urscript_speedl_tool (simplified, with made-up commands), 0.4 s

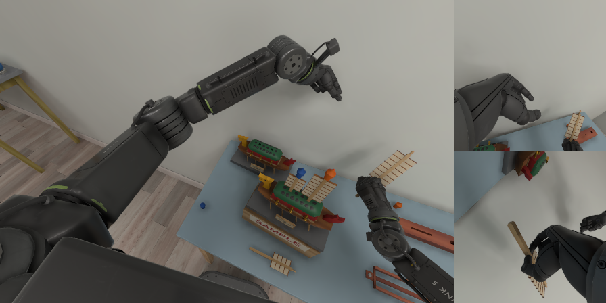R 465 523 288, 72 10 68, -67 -15 73, 0, tips 15 30 91, 16 46 92, 5 38 53, -8 37 47, -18 35 43. L 292 297 423, 70 61 -37, -41 -8 -91, 11, tips 13 -22 104, 13 -56 105, 6 -36 62, -9 -34 56, -18 -33 50. Base. Head 15 52. Camera 715, 0 79 61, 100 0 0

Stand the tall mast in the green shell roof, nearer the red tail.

right: speedl(in_tool([-0.048, 0.110, -0.002, -0.48, -0.43, -0.31]), a=5)
right: rq_move(255)
right: set_thumb([0.000, 0.000, 0.000])
right: set_index([0.000, 0.000, 0.000])
right: set_middle([0.000, 0.000, 0.000])
right: set_ring([0.000, 0.000, 0.000])
right: set_little([0.000, 0.000, 0.000])
left: speedl(in_tool([0.000, 0.000, 0.000, 0.00, 0.00, 0.00]), a=5)
left: rq_move(219)
left: set_thumb([0.000, 0.000, 0.000])
left: set_index([0.000, 0.000, 0.000])
left: set_middle([0.000, 0.000, 0.000])
left: set_ring([0.000, 0.000, 0.000])
left: set_little([0.000, 0.000, 0.000])
set_base([0.000, 0.000, 0.000])
set_head([0.00, 0.00])
